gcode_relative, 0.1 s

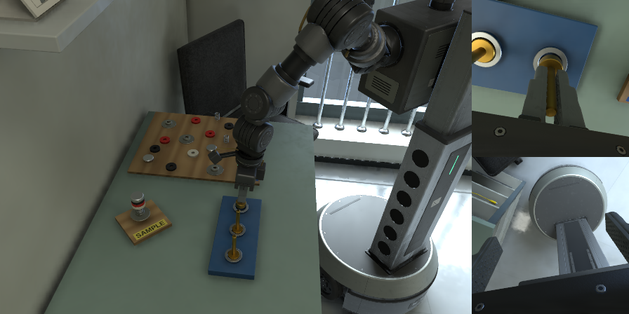R 312 56 1075, 0 0 -100, 0 -100 0, 110. L -11 713 852, 5 7 -100, 78 -63 0, 9. Base. Camera -642 1152 1616, 64 -42 -64, -53 -85 2

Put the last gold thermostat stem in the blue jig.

T2 G91 G1 X-0.3 Y-0.2 Z-1.3 A0.3 B-0.4 C0.0 S0.0
